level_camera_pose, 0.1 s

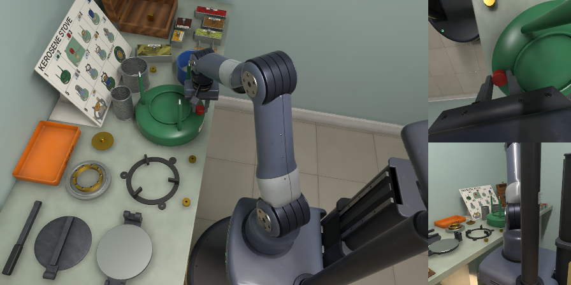R 37 937 743, 0 100 0, -100 0 -3, 31. Base. Camera 1035, 8 84 54, 100 -9 0
R509734436500600500400500497031 B500500500

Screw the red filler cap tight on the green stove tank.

R509734436500600501401500517029
